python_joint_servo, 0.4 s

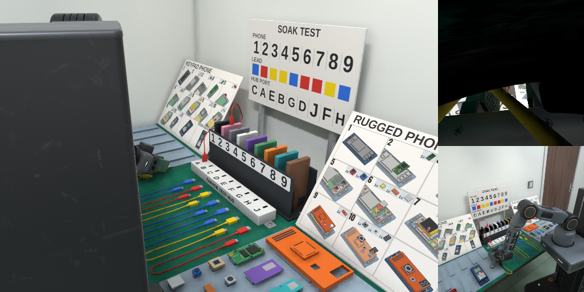R joints 7 62 101 -111 53 -18, 548 -203 826, 35 -80 -49, 92 40 1, 26. Torso joints 548. Base. Camera -443 -107 1307, 88 -25 -39, -28 -96 0
arm.servo_j([0.126, 1.076, 1.767, -1.934, 0.925, -0.315])
arm.gripper.move(0.026)
torso.move(0.548)
base.move(0.000, 0.000, 0.000)

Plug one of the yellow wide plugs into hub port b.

arm.servo_j([0.128, 1.086, 1.757, -1.930, 0.919, -0.324])
arm.gripper.move(0.000)
